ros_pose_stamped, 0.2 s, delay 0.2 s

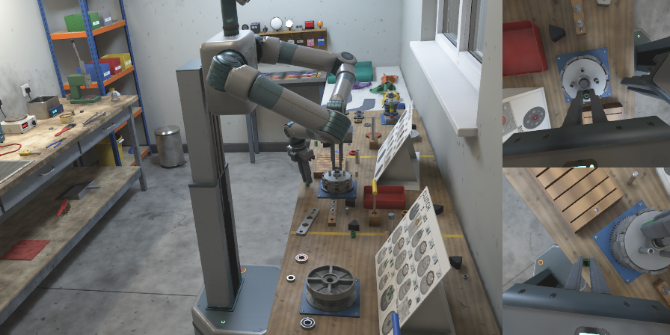R 317 38 30, 15 15 -98, 71 -71 0, 17. L 448 29 96, 0 0 -100, -100 0 0, 17. Base. Camera 544 -1889 953, -22 89 -40, 98 20 -10
right_pose: {position: {x: 0.3171, y: 0.0376, z: 0.0305}, orientation: {x: -0.919, y: -0.381, z: -0.097, w: 0.040}}
right_gripper: {position: 0.0174}
left_pose: {position: {x: 0.4483, y: 0.0288, z: 0.0960}, orientation: {x: 0.707, y: -0.708, z: -0.002, w: 0.001}}
left_gripper: {position: 0.0173}
base: {forward: 0.0000, left: 0.0000, turn_left: 0.000}

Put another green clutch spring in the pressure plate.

right_pose: {position: {x: 0.3171, y: 0.0377, z: 0.0581}, orientation: {x: -0.918, y: -0.381, z: -0.097, w: 0.039}}
right_gripper: {position: 0.0085}
left_pose: {position: {x: 0.4484, y: 0.0296, z: 0.0954}, orientation: {x: 0.707, y: -0.708, z: -0.002, w: 0.000}}
left_gripper: {position: 0.0084}
